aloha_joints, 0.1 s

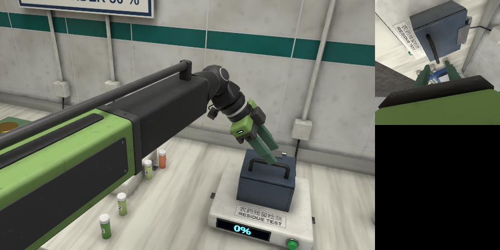R joints 59 202 -38 -72 87, 339 -761 234, -34 -57 -75, 69 -69 21, 45. Torso joints 726. Camera -127 -260 651, 78 -41 -47, -45 -89 3
[1.023, 0.202, -0.663, -1.261, 1.523, 0.41, 0.726]

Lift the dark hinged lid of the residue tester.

[1.024, 0.204, -0.654, -1.263, 1.519, 0.31, 0.726]
